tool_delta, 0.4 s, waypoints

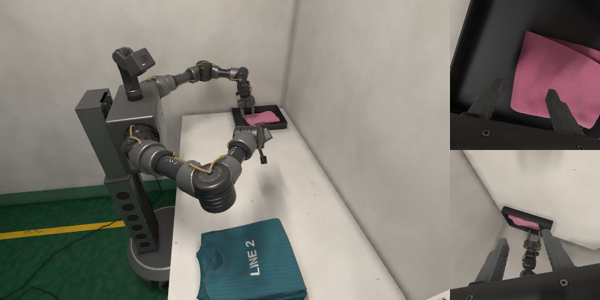R 140 606 835, 23 61 76, -84 52 -15, 49. L 138 798 1427, 17 98 7, 92 -18 35, 63. Base. Camera 875, -2 61 79, 100 3 0

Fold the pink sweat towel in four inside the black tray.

R500501500 L501498501501500497500
